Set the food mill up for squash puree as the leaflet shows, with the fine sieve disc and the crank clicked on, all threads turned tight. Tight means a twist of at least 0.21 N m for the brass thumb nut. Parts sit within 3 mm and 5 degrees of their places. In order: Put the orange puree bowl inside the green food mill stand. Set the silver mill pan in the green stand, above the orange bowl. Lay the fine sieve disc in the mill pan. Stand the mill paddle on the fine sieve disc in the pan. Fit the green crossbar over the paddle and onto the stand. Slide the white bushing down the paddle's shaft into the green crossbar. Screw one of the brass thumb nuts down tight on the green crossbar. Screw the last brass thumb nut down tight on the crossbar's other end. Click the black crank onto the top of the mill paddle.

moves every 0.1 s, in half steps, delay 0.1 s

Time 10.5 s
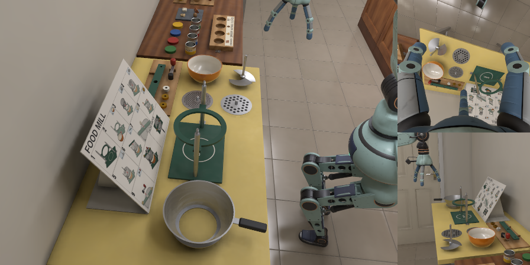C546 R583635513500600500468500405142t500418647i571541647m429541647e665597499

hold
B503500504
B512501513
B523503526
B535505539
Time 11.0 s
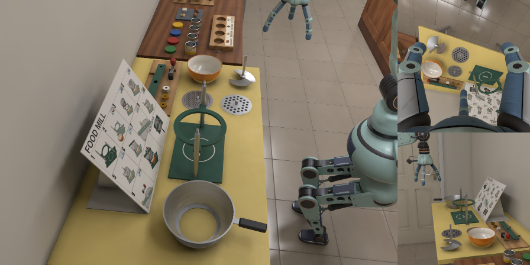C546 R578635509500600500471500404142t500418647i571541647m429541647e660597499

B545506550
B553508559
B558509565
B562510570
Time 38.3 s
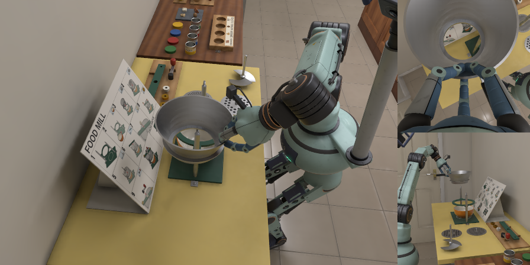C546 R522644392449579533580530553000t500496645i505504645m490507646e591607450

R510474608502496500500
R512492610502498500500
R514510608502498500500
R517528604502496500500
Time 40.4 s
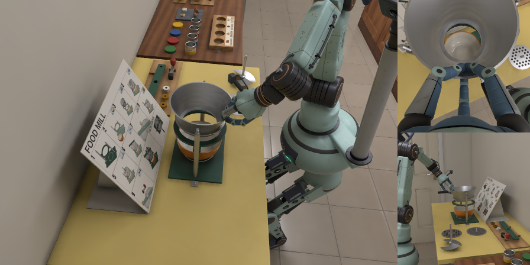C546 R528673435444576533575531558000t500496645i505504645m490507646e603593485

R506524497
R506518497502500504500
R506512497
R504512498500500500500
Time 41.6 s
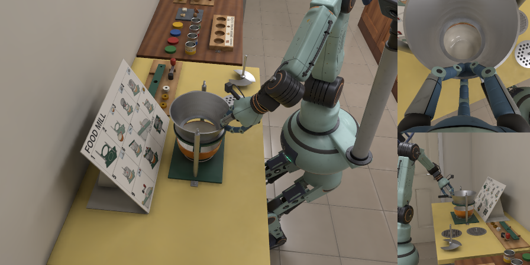C546 R527680435449581529577528557000t500496645i505504645m490507646e602594484

hold
R500502500500500500500t500515490i480488484m521488485
Rt500501500i499500500m501500500
Rt500498500i501501500m498501500
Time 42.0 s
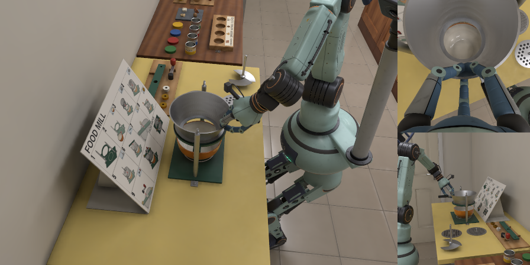C546 R527680435449581529577528557000t500495645i506504646m490507646e602594484

Rt500497500i503502500m497502500
Rt500488500i509505500m492505500
R500502498t500486500i510506500m490505500
Rt500487500i510506500m493503500
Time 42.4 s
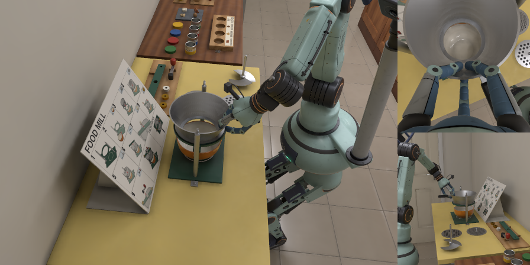C546 R527680435449581529577528557019t500484646i513508646m483511646e602594484

Rt500495500i505502500m500499500
Rt500500501i501500501
hold
Ri499500500
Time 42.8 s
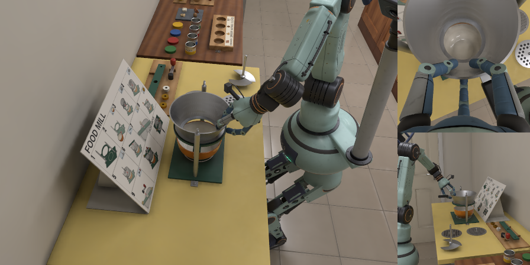C546 R527680435449581529577528557024t500480647i517510646m483510646e602594484

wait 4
R500502500
hold
hold
hold
R506478499
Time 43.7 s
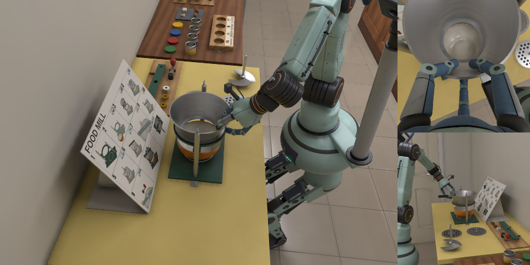C546 R527680435449581529577528557024t500480647i517510646m483510646e602594484

R513454495500502500500
R518436500492510501500
R521428512484522502500
R518442542472542503500
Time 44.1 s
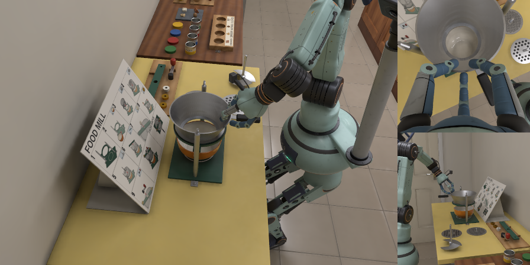C546 R531667435450582528581532549024t500480647i517510646m483510646e606593489

R513464570459560504500
R506484591455568503500
R501500603457570503500
R496516610460572502500
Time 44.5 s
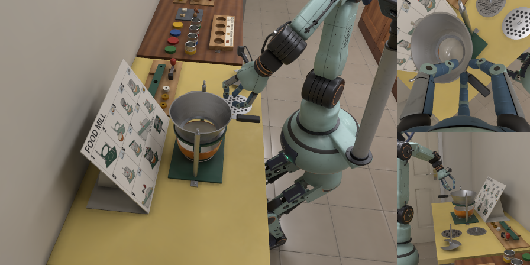C546 R533663454460589523591542493024t500480647i517510646m483510646e618592501

R490528614462574500500
R482540611466574498500
R475550602468574497500
R468558595470576495500
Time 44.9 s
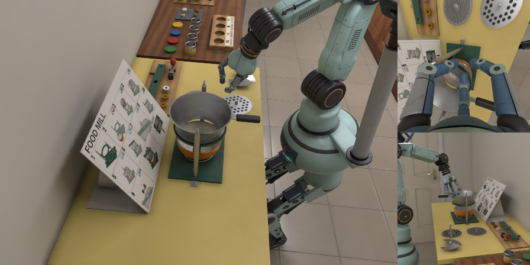C546 R530671478472595515570531435024t500480647i517510646m483510646e627591495

R464566593472578495500
R459568584477578493500
R457568578479578492500
R454566569481578490500
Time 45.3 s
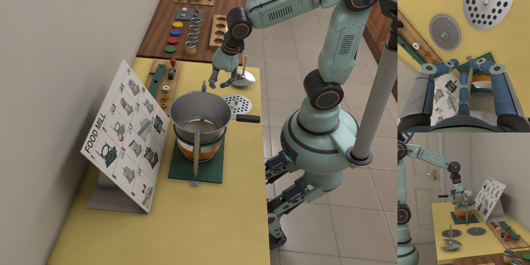C546 R521686496485598509520512403024t500480647i517510646m483510646e612592487

R455564565483580490500
R455558558485578488500
R456554554487574489500
R461546546493556491500
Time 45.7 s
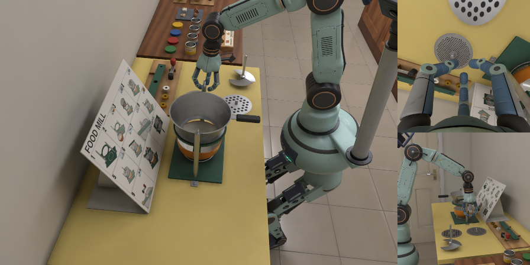C546 R512699509497600501462500407024t500480647i517510646m483510646e590597490

R468536539497534494500
R482518520500514498500
hold
hold
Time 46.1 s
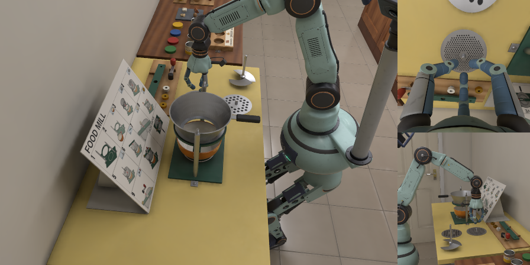C546 R508704515501600500448501415024t500480647i517510646m483510646e582600493

R502500500
hold
R500508500
R498520500
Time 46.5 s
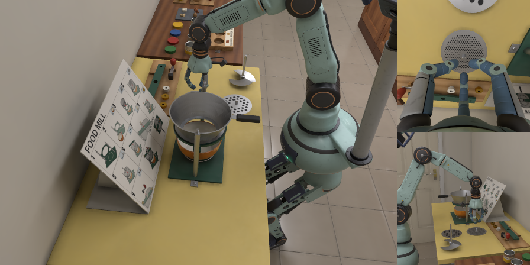C546 R508704515500600501448501414024t500480647i517510646m483510646e582600493

R496536500498500500500
R496550500
R498552500
R500540500
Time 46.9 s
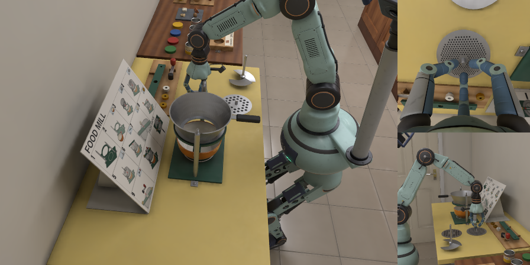C546 R507714515501600500448500414024t500480647i517510646m483510646e577603494

R500524500500500502500
R500510500
hold
hold
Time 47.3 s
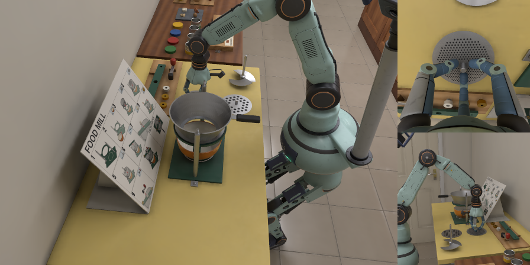C546 R507717515500600500448499414024t500480647i517510646m483510646e575603495

Rt500506500i496497501m503498501
Ri496497501
Rt500506500i496497500m504498500
Rt500506500i494497500m505497500
Rt500506500i494497500m505497500
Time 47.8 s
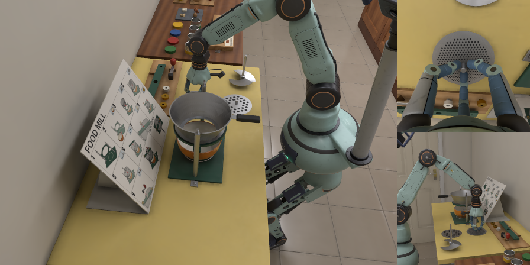C546 R507717515500600500448499414013t500487647i512507647m486508647e575603495

Rt500500499i494497500m505497500
Rt500503499i496498498m503498499
Rt500507496i492495494m508495495
Rt500512494i487493491m513493492
Rt500512494i486492491m514492491
